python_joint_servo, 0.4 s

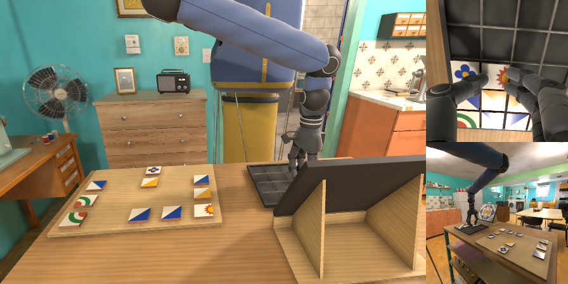R joints 90 1 -112 106 -69 -7 0, 547 179 895, 0 0 -100, -97 -25 0, 28, tips 0 -26 176, 15 24 178, -15 24 178. Torso joints 825. Camera 1231 0 1296, -91 -15 -39, -16 99 -2
arm.servo_j([1.566, 0.010, -1.962, 1.857, -1.196, -0.120, 0.007])
arm.gripper.move(0.028)
arm.move_thumb(0.000, -0.026, 0.176)
arm.move_index(0.015, 0.024, 0.178)
arm.move_middle(-0.015, 0.024, 0.178)
torso.move(0.825)

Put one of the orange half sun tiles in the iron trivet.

arm.servo_j([1.563, 0.010, -1.963, 1.857, -1.195, -0.123, 0.010])
arm.gripper.move(0.014)
arm.move_thumb(0.000, -0.013, 0.171)
arm.move_index(0.015, 0.014, 0.174)
arm.move_middle(-0.015, 0.014, 0.174)
